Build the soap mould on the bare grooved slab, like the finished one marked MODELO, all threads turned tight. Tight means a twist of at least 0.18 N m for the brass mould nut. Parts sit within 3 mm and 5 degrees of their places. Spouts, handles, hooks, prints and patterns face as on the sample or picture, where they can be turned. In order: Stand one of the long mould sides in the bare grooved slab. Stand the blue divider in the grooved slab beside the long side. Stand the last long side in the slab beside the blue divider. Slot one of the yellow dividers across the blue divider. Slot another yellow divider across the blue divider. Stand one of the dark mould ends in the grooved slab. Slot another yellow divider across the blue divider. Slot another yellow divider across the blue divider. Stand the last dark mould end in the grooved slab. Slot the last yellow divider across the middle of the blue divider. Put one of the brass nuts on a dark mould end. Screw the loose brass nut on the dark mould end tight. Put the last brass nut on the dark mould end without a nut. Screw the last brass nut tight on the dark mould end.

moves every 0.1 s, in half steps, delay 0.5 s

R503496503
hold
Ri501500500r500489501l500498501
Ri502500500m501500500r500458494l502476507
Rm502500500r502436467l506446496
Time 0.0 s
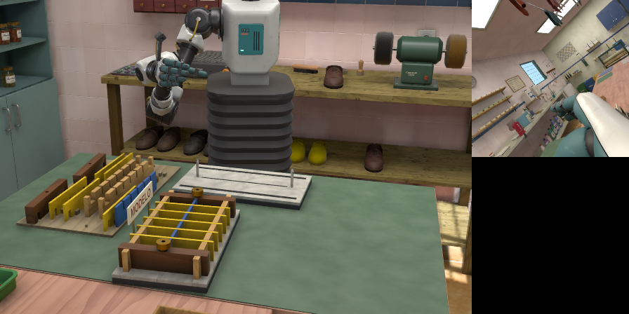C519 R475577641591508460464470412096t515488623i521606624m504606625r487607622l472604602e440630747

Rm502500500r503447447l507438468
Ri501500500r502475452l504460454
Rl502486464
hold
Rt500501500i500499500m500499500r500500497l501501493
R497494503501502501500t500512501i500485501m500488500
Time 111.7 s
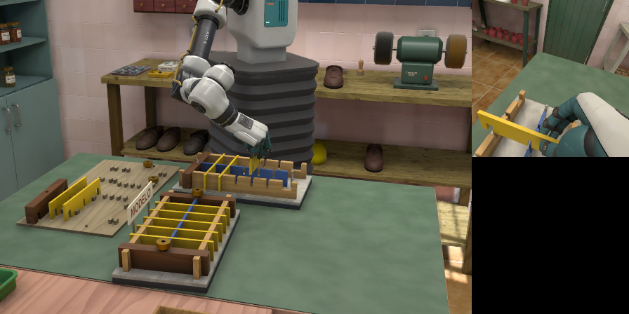C519 R517627621513590542596500471000t515540624i524555625m507555625r491538559l479539553e469597682

R497504503497502489500
R500502503499500493500
R500504503499500496500
R500508503
R503510503
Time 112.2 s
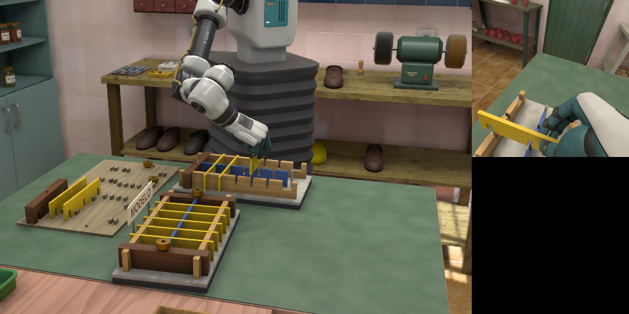C519 R517627621514590542596498472000t515540624i524555625m507555625r491538559l479539553e468597682

R503508503
R501508501
R500508503
R501508501
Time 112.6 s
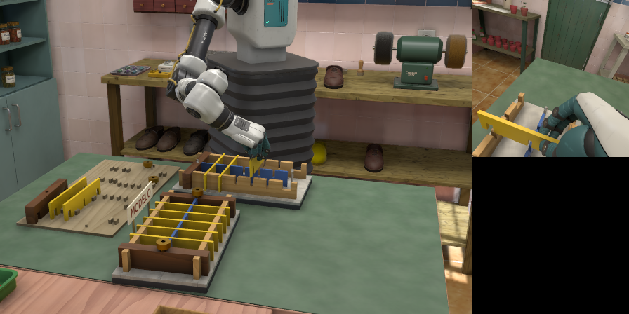C519 R516629621520589540595491471000t515540624i524555625m507555625r491538559l479539553e466597683

R500508503
R501508501
R503508503
R503508503
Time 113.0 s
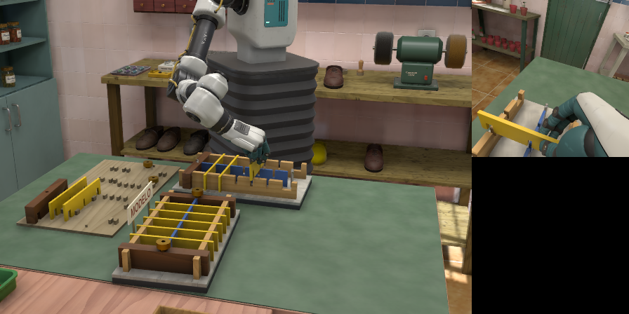C519 R516632621520589540595491471000t515540624i524555625m507555625r491538559l479539553e466597684

R501508504
R500506503
R497502503
R497498503
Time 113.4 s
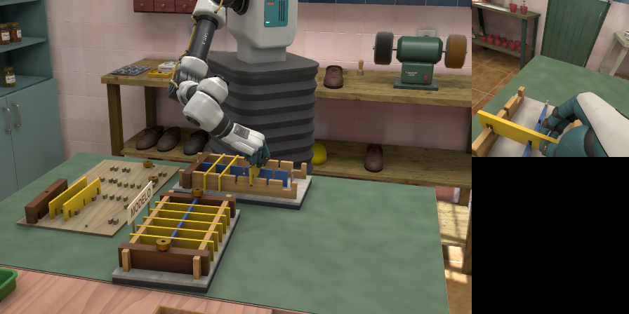C519 R516634621520589540595491471000t516540624i524555625m507555625r491538559l479539553e467598684

R496498504
R499500504500500503500
R503504503501500507500
R504508501501500507500
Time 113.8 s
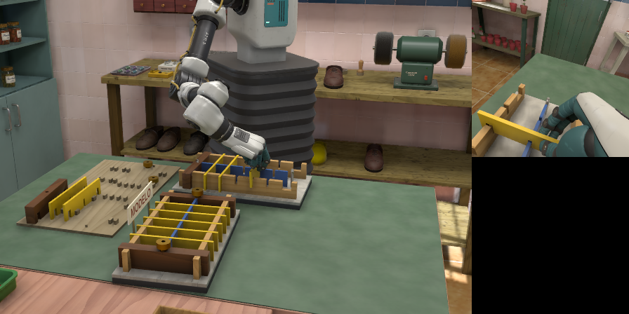C519 R516637621520589540595491471000t515540624i524555625m507555625r491538559l479539553e468598684

R504510501503500506500
R503508500501500504500
R503508503
R501508504
